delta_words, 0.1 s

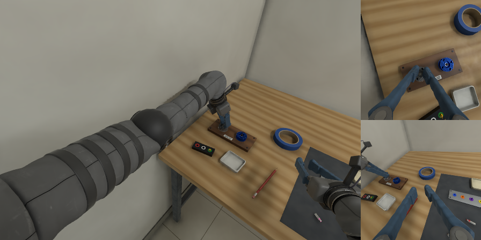R 395 498 333, 17 47 87, 98 0 -19, 22. L 209 588 613, 38 91 16, 39 0 -92, 12. Camera 639, 1 68 73, 100 -1 0

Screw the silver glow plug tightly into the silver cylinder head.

R right 0 L left 1 up 1 away 3 tipnear 3 ccw 27 tipleft 4
